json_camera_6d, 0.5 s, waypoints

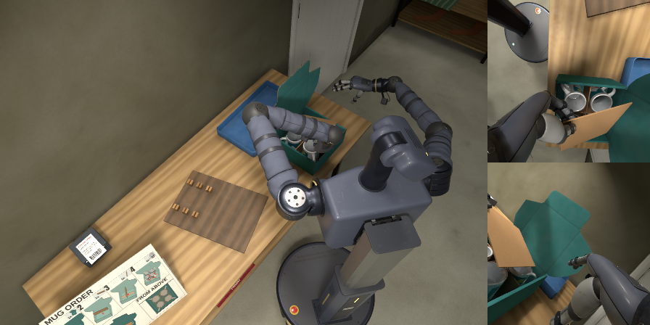R 475 -319 1649, -50 32 80, -82 -48 -32, 96, tips 15 -12 123, 24 105 124, 6 106 125, -10 40 66, -21 39 60. L 320 -115 1519, -3 -52 85, -8 -85 -53, 0, tips 15 -40 124, 23 -53 124, 7 -53 125, -10 -43 56, -22 -42 51. Base. Camera 1451, -6 -54 -84
{"right": {"position": [0.475, -0.319, 1.649], "rotation": [-0.279, 0.817, -0.504, -0.818, -0.478, -0.321], "gripper": 0.096, "thumb": [0.015, -0.012, 0.123], "index": [0.024, 0.105, 0.124], "middle": [0.006, 0.106, 0.125], "ring": [-0.010, 0.040, 0.066], "little": [-0.021, 0.039, 0.060]}, "left": {"position": [0.320, -0.115, 1.519], "rotation": [-0.996, 0.083, 0.015, -0.078, -0.847, -0.525], "gripper": 0.000, "thumb": [0.015, -0.040, 0.124], "index": [0.023, -0.053, 0.124], "middle": [0.007, -0.053, 0.125], "ring": [-0.010, -0.043, 0.056], "little": [-0.022, -0.042, 0.051]}, "base": [0.000, 0.000, 0.000]}

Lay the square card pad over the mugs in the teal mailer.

{"right": {"position": [0.475, -0.319, 1.649], "rotation": [-0.276, 0.820, -0.501, -0.820, -0.473, -0.322], "gripper": 0.096, "thumb": [0.015, -0.012, 0.123], "index": [0.024, 0.106, 0.124], "middle": [0.006, 0.106, 0.125], "ring": [-0.010, 0.040, 0.065], "little": [-0.021, 0.040, 0.060]}, "left": {"position": [0.321, -0.107, 1.546], "rotation": [-0.996, 0.083, 0.015, -0.078, -0.847, -0.526], "gripper": 0.000, "thumb": [0.016, -0.055, 0.118], "index": [0.022, -0.046, 0.122], "middle": [0.006, -0.046, 0.121], "ring": [-0.010, -0.043, 0.056], "little": [-0.021, -0.041, 0.051]}, "base": [0.000, 0.000, 0.000]}
